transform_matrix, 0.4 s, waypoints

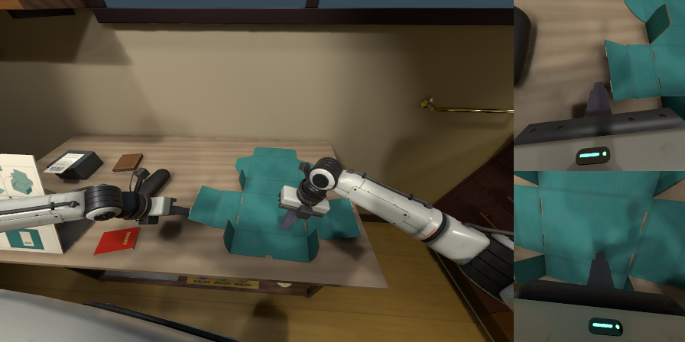R 441 -17 16, -3 24 -97, 10 -96 -24, 0. L 415 332 20, 49 -19 -85, 10 -96 27, 0. Base. Head 12 45. Camera 148 17 547, 69 15 -71, 21 -98 0
right matrix: 0.994 0.102 -0.027 0.441 0.106 -0.965 0.242 -0.017 -0.002 -0.243 -0.970 0.016; gripper: 0.000
left matrix: 0.866 0.102 0.489 0.415 0.221 -0.956 -0.193 0.332 0.448 0.275 -0.851 0.020; gripper: 0.000
base: 0.000 0.000 0.000
head: 0.209 0.785

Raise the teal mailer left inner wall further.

right matrix: 0.995 0.101 -0.027 0.441 0.104 -0.965 0.240 -0.018 -0.002 -0.242 -0.970 0.010
left matrix: 0.866 0.102 0.490 0.416 0.225 -0.954 -0.200 0.328 0.447 0.283 -0.849 0.019
head: 0.208 0.784
